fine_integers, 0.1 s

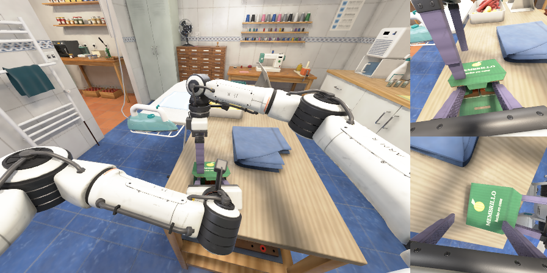R 507 -100 937, -20 4 -98, -95 24 20, 128. L 423 -115 900, 73 -19 -66, -25 -97 0, 71. Base. Camera 153 -22 1314, 77 -21 -60, -26 -97 0
50701,-10034,93747,18414,-23714,-2373,12798,42296,-11490,90017,27457,-3472,12523,7109,0,0,0

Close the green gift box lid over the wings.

50773,-10065,93665,18407,-23715,-2410,12800,42163,-11453,89830,27553,-3493,12315,7126,4,3,0
